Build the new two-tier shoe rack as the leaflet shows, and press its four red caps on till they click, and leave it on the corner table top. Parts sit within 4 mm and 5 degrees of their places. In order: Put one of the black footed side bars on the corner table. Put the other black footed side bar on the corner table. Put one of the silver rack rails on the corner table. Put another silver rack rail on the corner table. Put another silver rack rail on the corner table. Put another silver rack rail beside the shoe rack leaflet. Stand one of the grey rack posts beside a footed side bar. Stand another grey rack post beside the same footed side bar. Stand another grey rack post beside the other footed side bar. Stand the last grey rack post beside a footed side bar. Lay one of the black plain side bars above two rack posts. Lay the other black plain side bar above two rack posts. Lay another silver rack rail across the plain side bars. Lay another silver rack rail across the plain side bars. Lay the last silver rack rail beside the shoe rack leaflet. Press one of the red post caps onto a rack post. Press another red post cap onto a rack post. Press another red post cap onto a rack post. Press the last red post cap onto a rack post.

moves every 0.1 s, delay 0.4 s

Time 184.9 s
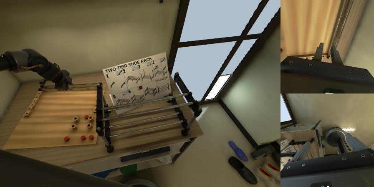C550 R622580288500600500534500406110e649507234 L388647391497592540495460592024e370552315 E513549

L489517516
L497508509
L501502503501500500500
hold
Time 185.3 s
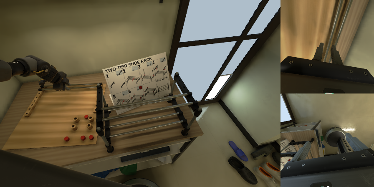C550 R622580288500600500534500406110e649507234 L375659401497592540495460592024e377561321 E513549

hold
L501500501
L501505503
L501512506
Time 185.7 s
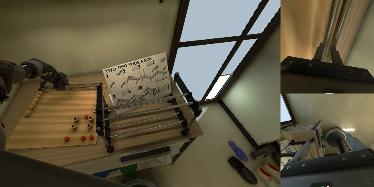C550 R622580288500600500534500406110e649507234 L372663405497591541495459591024e382566324 E513549

L501516507
L500516506
L500511505
L500505502
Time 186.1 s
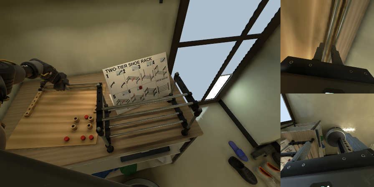C550 R622580288500600500534500406110e649507234 L372665406498591541495459591024e385569325 E513549

hold
hold
L500499500500500500476
L500500501
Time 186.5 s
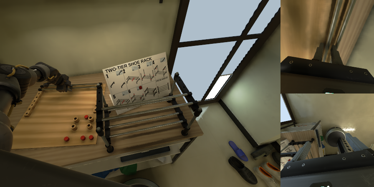C550 R622580288500600500534500406110e649507233 L372670408498591541495459591024e390575327 E513549

hold
hold
hold
hold
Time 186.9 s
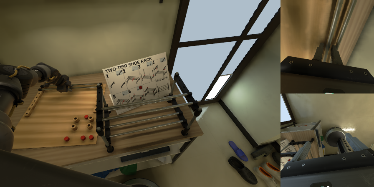C550 R622580288500600500534500406110e649507234 L372670409498591541495459591017e390575327 E513549

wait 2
L500492500
L502481500
L512468500500499500500
L524460500
L532456500500498500500
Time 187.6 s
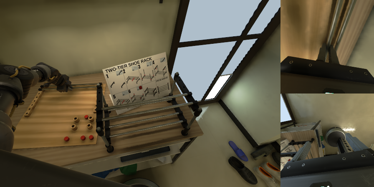C550 R622580288500600500534500406110e649507234 L372670409498591541495459591010e390574327 E513549

L534455500
L535455500500498500500
L535455500499498500500e501470502
L535457499499498500500e506470504
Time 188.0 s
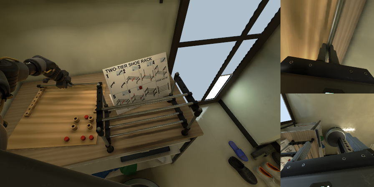C550 R622580288500600500534500406110e649507234 L379656409497591541494459591010e383560325 E513549

L536455499499498499500
L536456498500498500500
L537457497500498500500
L538458496500498500500
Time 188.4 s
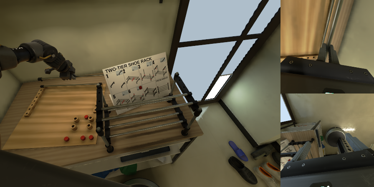C550 R622580288500600500534500406110e649507234 L391640409495591541491459591010e382551325 E513549

L538458494499498500500
L541461491499498500500
L543465487499498500500
L545472481500498500500e518479506
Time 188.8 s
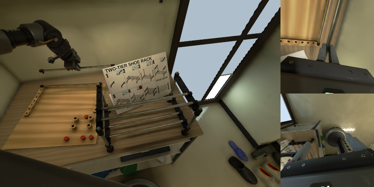C550 R622579288500600500534500406110e649506234 L408619408494591541488459590010e386537327 E513549

L547479476500498500500e520479506
L547488472499498500500e522478505
L547496469499498499500e524481506
L546503467499498500500e529481507
